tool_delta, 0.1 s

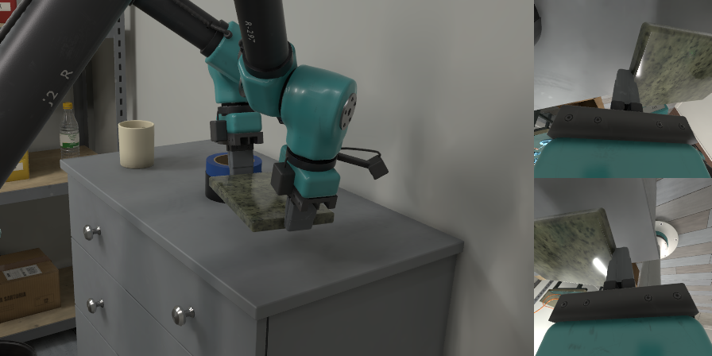R 61 351 876, -9 97 22, 36 24 -90, 0. L -30 348 1085, 10 97 -21, 37 -23 -90, 0. Camera 1299, 1 31 95, 100 -4 0

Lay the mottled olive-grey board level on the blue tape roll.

R500491498503500500500 L500509500497500500500
